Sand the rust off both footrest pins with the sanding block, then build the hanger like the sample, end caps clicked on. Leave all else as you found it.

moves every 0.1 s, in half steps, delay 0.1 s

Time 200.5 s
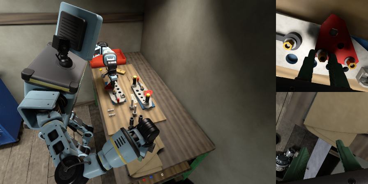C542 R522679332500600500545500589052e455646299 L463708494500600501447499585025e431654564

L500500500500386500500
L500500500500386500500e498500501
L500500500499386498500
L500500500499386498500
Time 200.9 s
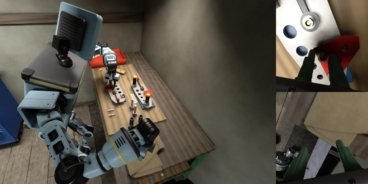C542 R522679332500600500545500589052e455646299 L463708494500600501401500514025e431655564

L500502500500386500500
L500500500500384500500e501498502
L500500500500386500500
L500500500500386500500
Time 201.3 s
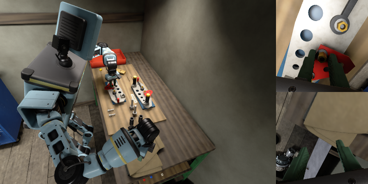C542 R522680332500600500545500589052e455646299 L463708494500600501426501433025e431655564

L500500500500386500500
L500500500500384500500
L500500500500384500500e500500500
L500500500500386500500
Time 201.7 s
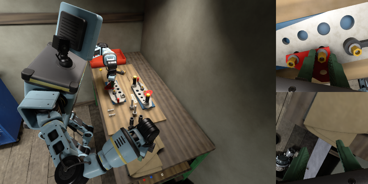C542 R522679332500600500545500589052e455646299 L463708494500600501493501400025e431657564

L500500500500386500500
L500500500500392500500
L500500500500424500500
L500500500500460500475e500496500
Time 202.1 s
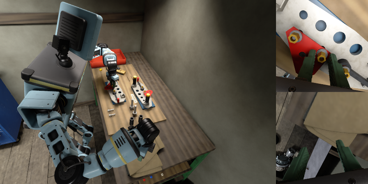C542 R522679332500600500545500589052e455646299 L463708494500600501578501438025e431657564

L500500500500484500500
hold
hold
hold
